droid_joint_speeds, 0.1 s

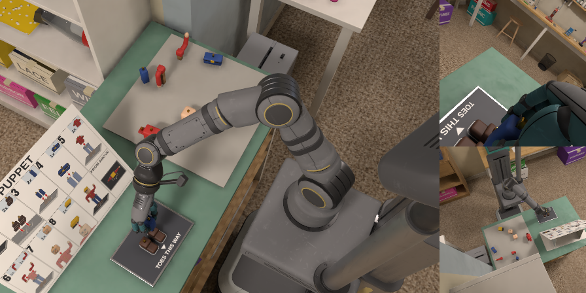R joints 12 33 39 104 26 45 -80, 402 252 111, -17 2 -99, 5 100 1, 17, tips 13 23 104, 18 53 105, 4 54 106. Torso joints 568. Base. Camera 124 475 1198, 18 -41 -89, -88 -47 3

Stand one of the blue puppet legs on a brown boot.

[-0.05, 0.19, -0.06, -0.04, -0.04, -0.05, -0.02, 0.97, 0.000, 0.000, 0.000, -0.001, -0.011, -0.001, 0.000, 0.000, 0.000, 0.000, 0.000, 0.000, 0.00]
